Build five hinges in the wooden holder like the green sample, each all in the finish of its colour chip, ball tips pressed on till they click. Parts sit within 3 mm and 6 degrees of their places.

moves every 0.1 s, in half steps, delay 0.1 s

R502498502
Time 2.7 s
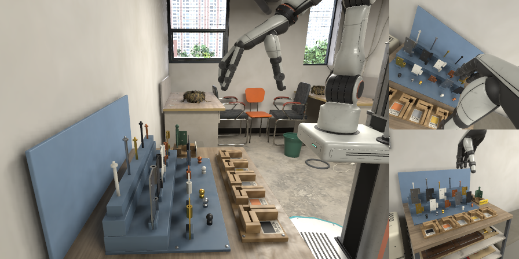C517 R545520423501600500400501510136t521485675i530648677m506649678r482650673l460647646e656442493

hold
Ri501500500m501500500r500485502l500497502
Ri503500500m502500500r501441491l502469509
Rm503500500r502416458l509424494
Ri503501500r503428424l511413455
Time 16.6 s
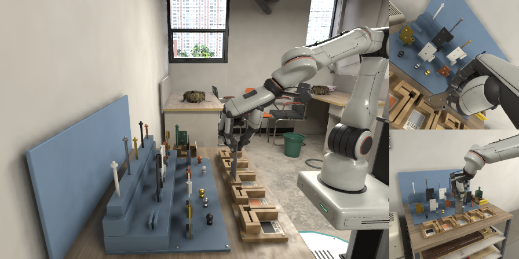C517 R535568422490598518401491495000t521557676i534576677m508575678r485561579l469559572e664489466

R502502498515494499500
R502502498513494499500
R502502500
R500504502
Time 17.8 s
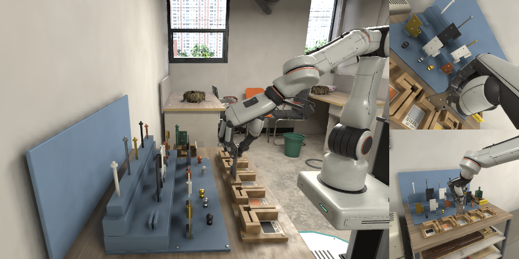C517 R535573422490596528401493490000t521557676i534576677m508575678r485561579l469559572e660488465

R502510502
R502510500
R502508500
R500504500
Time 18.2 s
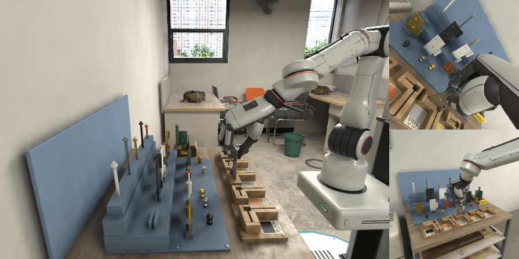C517 R535575422490596528401493490000t521557676i534576677m508575678r485561579l469559572e659488464

R502504502
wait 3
R500502502t501511497i499495499m500493497
R500500502t501500500i500499500m500499500
Rt500499500i500501500m500501500
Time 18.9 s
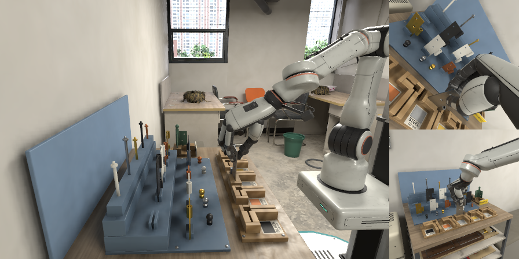C517 R535575422490596527401493490000t521556676i534576678m508575678r485561579l469559572e659488464

R502500502t500499500i500502500m500502500
Rt500499499i500503499m500502499
R502494500t500498500i500503500m500503500
R500474500t500491500i500508500m500510500r500500504l501498503
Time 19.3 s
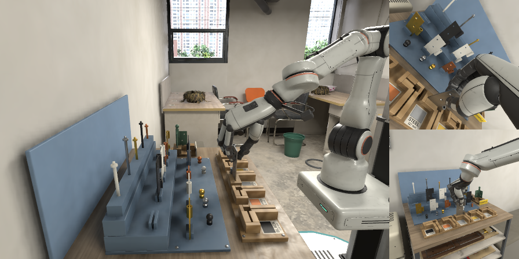C517 R535575422490596528401493490003t521554676i534579677m508578678r485561579l469559572e659488464

R498448502t500492500m500509500r500498505l500498504
R491424502498502500500r500497510l501497508
R480416500m501502500r500499506l500499505
R446440492496502499500r500500505l501500503
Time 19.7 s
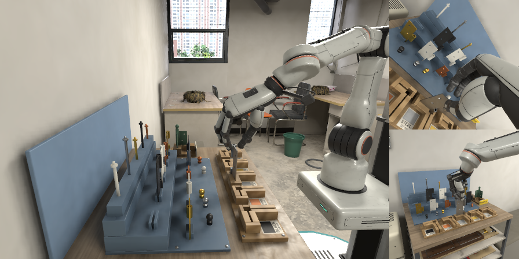C517 R534563422490596527401492491019t521546676i534586677m508587678r485558587l469556579e661488465

R412476489496502499500t500500501r500500503l501500502
R394498487496502501500r500500503l501500502
R394502487493502503500r500500503l500500502
R396500488493502503500r500500503l500500502
